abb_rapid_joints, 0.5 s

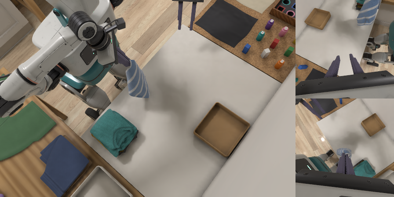R joints 153 30 -103 102 -40 83 31, 338 -46 310, 21 22 -95, 65 -76 -4, 2. L joints 112 78 -85 110 -61 89 -29, 408 286 171, 19 -43 -88, -92 -38 -1, 40. Torso joints 218. Base. Camera 692 -330 1065, -26 25 -93, 85 52 -10
T_ROB_R: MoveAbsJ [153.2,29.6,-102.5,101.8,-39.9,83.4,30.6], vmax, fine, tool0;
T_ROB_R: g_MoveTo 1.9;
T_ROB_L: MoveAbsJ [112.4,78.1,-85.1,110.5,-61.3,88.8,-29.2], vmax, fine, tool0;
T_ROB_L: g_MoveTo 40.0;
Set_torso [218.5];
Set_base [0.0,0.0,0.0];

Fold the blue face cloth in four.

T_ROB_R: MoveAbsJ [153.1,29.6,-102.6,101.6,-39.8,83.4,30.4], vmax, fine, tool0;
T_ROB_R: g_MoveTo 2.5;
T_ROB_L: MoveAbsJ [112.3,77.9,-85.1,110.1,-61.0,88.9,-29.5], vmax, fine, tool0;
Set_base [-0.1,0.0,0.0];
